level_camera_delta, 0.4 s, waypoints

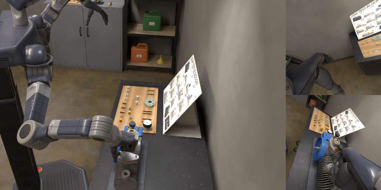R -51 748 730, 2 100 -2, 56 0 83, 5, tips 18 32 107, 18 60 108, 7 44 67, -10 41 60, -21 41 54. L -258 528 1593, 0 100 0, -95 0 -32, 96, tips 15 12 123, 21 -106 124, 4 -106 125, -13 -107 122, -28 -104 102. Base. Camera 887, 2 55 84, 100 -4 0

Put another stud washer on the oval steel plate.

R500504500501500500496t500502499i500497498m500500500r500500500l500500500 L500500500500500500500 B500500499
